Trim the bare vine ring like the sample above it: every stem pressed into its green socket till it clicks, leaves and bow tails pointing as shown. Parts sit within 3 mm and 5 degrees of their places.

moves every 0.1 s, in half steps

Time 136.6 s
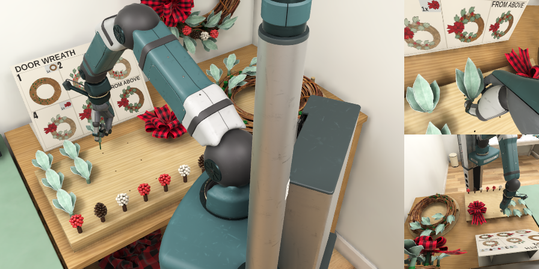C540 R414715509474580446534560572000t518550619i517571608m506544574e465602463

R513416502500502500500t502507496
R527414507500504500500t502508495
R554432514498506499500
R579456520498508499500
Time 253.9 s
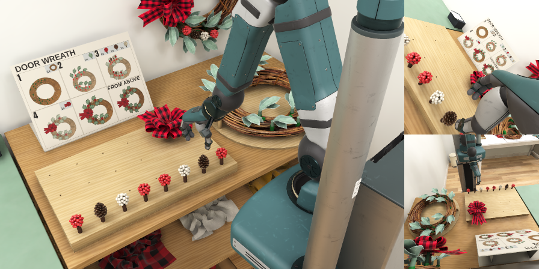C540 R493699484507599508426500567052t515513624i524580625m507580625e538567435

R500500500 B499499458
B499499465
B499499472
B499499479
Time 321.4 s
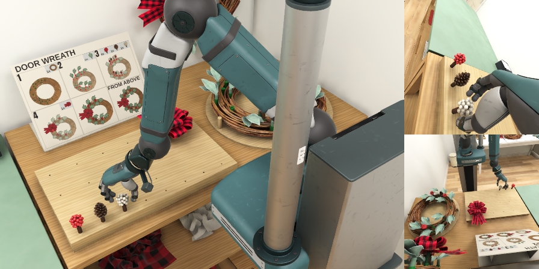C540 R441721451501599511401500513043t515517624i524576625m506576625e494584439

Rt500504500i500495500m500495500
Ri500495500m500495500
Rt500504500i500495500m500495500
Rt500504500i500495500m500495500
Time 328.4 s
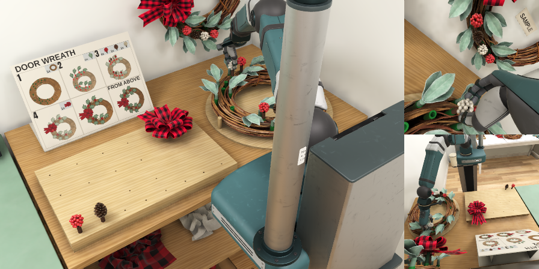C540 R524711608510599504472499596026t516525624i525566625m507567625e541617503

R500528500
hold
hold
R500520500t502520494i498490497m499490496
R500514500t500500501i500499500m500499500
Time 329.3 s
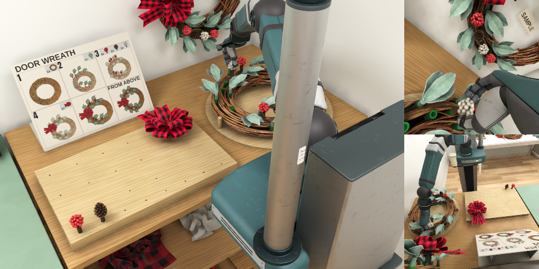C540 R523711608510599503472500596041t515518624i525574625m507574625e541617503

R500488500t500491500i499511500m499511500
R500480500t500497501i499504500m499504500
R496458495
R490442483500498500500
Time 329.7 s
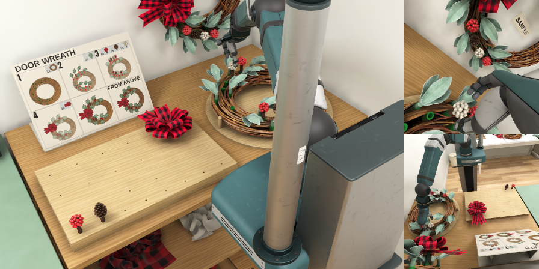C540 R523706608510599503472500596054t515512625i524581625m506581625e541614501

R478448459500492497500t500501500i500499500m500499500
R464464437501486496500
R451482418501484496500
R443494402499482494500
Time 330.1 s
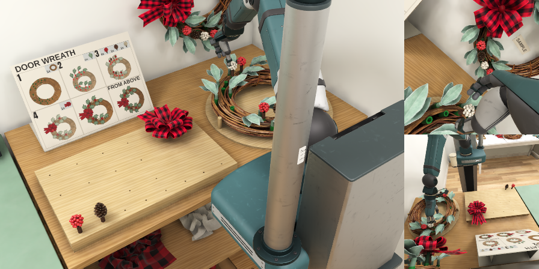C540 R514698592512599505462500593052t515513625i524580625m506581625e538599493

R439500394499478494500
R437502393501478496500
R435502391501478496500
R435500389498478496500
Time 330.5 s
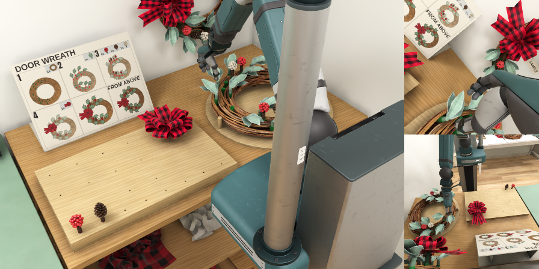C540 R503698572515599509449500586052t515513625i524580625m506581625e533586482

R435500389498478496500
R434502390500478497500
R434502390498478499500
R432500389498476499500
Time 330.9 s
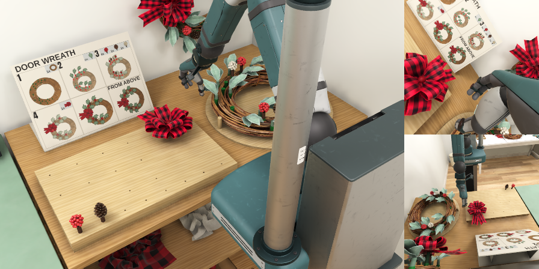C540 R488698545515598512434501575052t515513625i524580625m506581625e528578471

R432500389500476500500
R433502388499476502500
R433502388497476500500
R432500389497476500500
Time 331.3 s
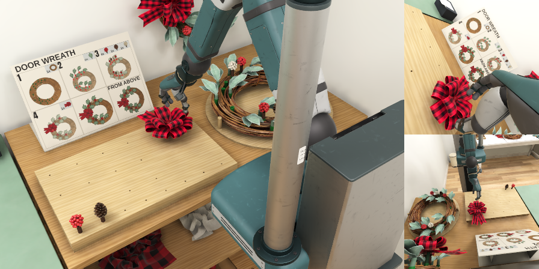C540 R474698521513598514421501561052t515513625i524580625m506581625e524573460

R432500389496476502500
R432502386496476502500
R432500386498476503500
R432500386496476502500
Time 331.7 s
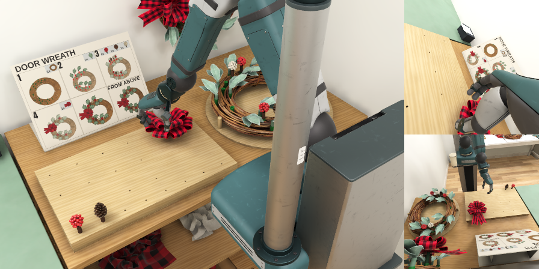C540 R461698498508599515411501546052t515513625i524580625m506581625e520571451

R432500386496474502500
R432500386496474502500
R432500386495476504500
R433500385495476504500
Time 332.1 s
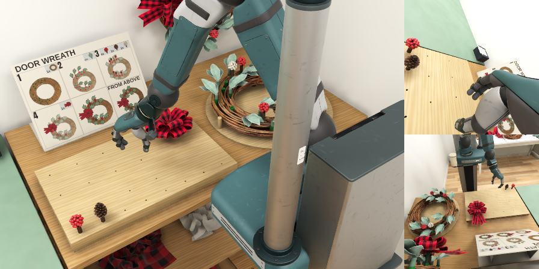C540 R447698475504599514404500528052t515513625i524580625m506581625e516570443

R433502385496474502500
R433502385494474501500
R435502389494478501500
R440506395496478502500
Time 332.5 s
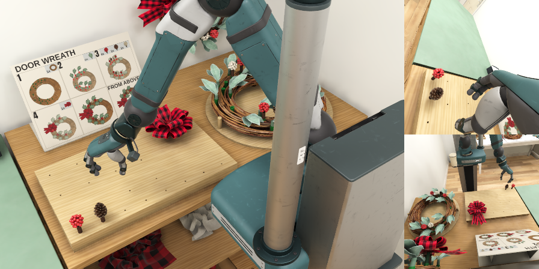C540 R435698454502599512401501512052t515513625i524580625m506581625e510572435

R450526412496482502500
R460548432497486500500
R474552457499492502500
R489544477499496502500
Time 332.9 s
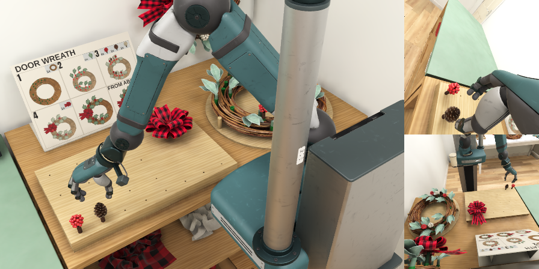C540 R427708440500599511400500502052t515513625i524580625m506581625e500578431

R497526490
hold
hold
hold
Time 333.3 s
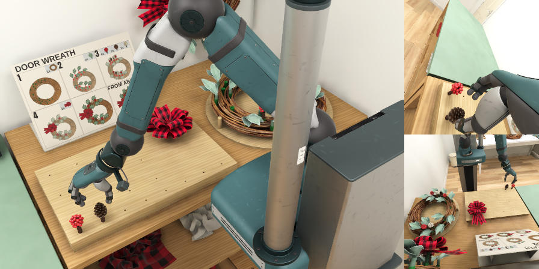C540 R427710439500599510400500501052t515513625i524580625m506581625e497580431

R501514508500502500500
R501530516500504500500
R501540513
R501540508
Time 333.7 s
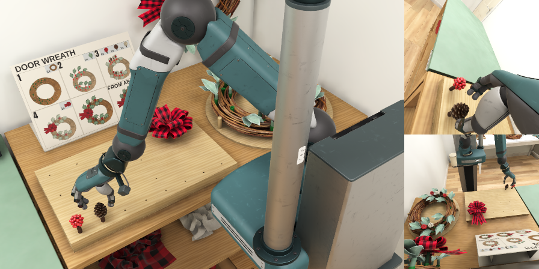C540 R427715441500599510400500503052t515513625i524580625m506581625e494583433

R502536504
R502530501
R500518500
hold
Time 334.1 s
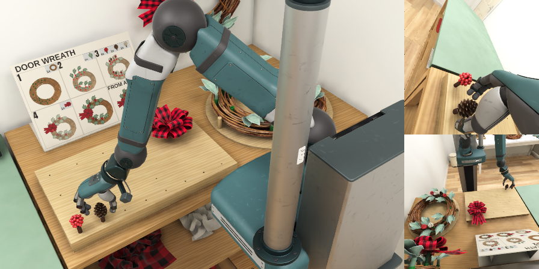C540 R427722442500599511400500503052t515513625i524580625m506581625e489588433

hold
hold
Rt500505500i500495500m500495500
hold
Ri500495500m500495500
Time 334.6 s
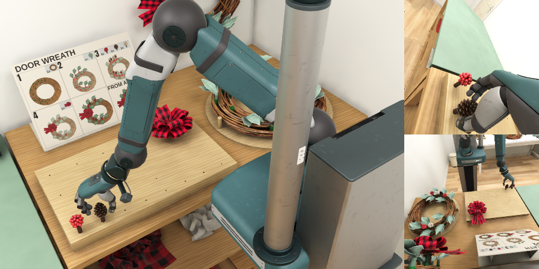C540 R427722442500599511400500503044t515517625i524576625m506576625e489588433

Rt500504500i500495500m500495500
Rt500504500i500495500m500495500
Rt500504500i500495500m500495500
Rt500504500i500495500m500495500
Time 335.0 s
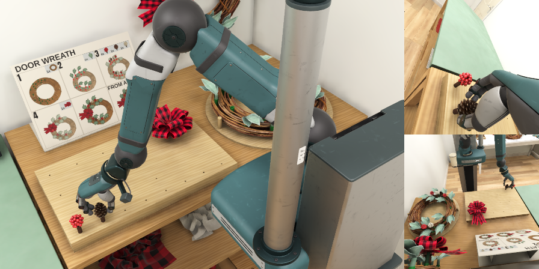C540 R427722442500599511400500503034t515521625i524570625m506571625e489588433

Rt500505500i500495500m500495500
Rt500505500i500495500m500495500
Rt500500499i500495500m500500499
Rt500503499i500499499m500499499
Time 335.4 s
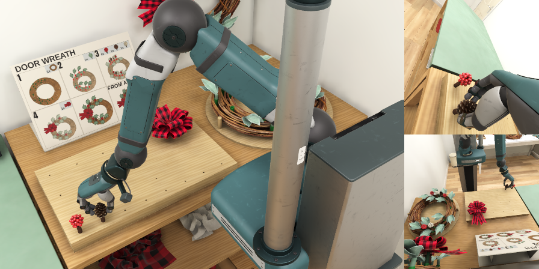C540 R427722442500599511400500503030t515522625i524566626m506568625e489588433

Rt500508498i499498499m500497499
Rt501511498m500496499
Rt501509498i499497499
Rt501508499
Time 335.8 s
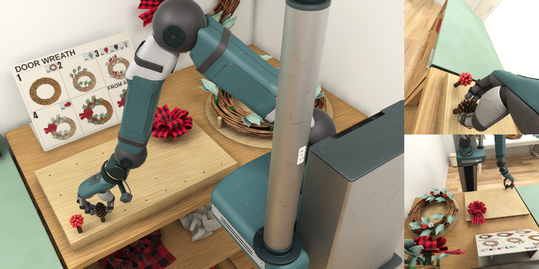C540 R427722442500599511400500503028t515524624i523567625m506568625e489588433

hold
Rt500507499
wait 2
R500480500
R500460500
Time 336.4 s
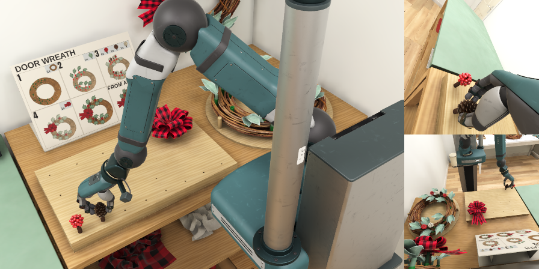C540 R427720442500599511400500503028t515524624i523567625m506568625e490587433

R502458501
R502460501
R500454500
R500442500
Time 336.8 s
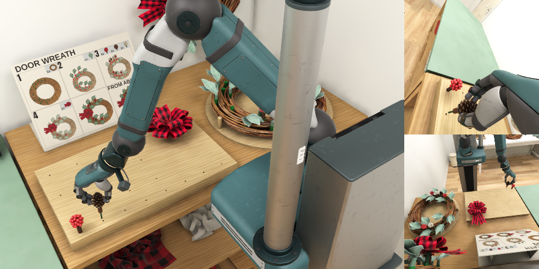C540 R427710442500599511400500503028t515524624i523567625m506568625e497580432

R502424501
R504410505500502500500
R510408520500506500500
R522416538500510500500t500509498m500495498
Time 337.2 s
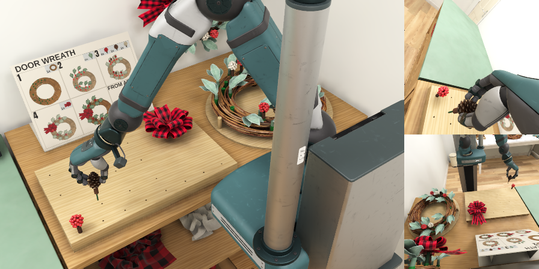C540 R428692444500599511400499505028t515524624i523567625m506568625e511570431

R537438564501514498500t500510498i500496499m500494498
R548464587501518498500t501511498
R556484600501522498500
R560496608504524498500
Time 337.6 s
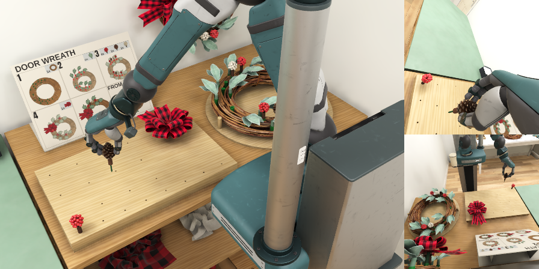C540 R438682460502599511402500519028t515524624i524566625m507568625e523565433

R563502610504524498500
R564502613504526498500
R564502616504526498500
R564502616504526498500
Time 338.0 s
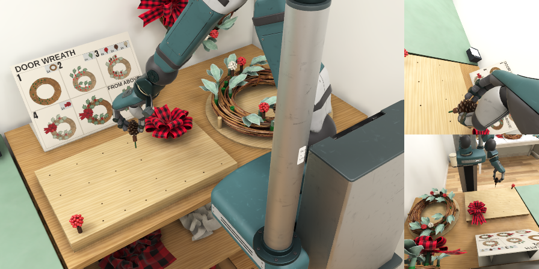C540 R451683483505599512407500537027t516524624i524566625m507568625e527565438

R566500614504524498500
R566500614504524498500
R566502614502524497500
R567502615502524497500
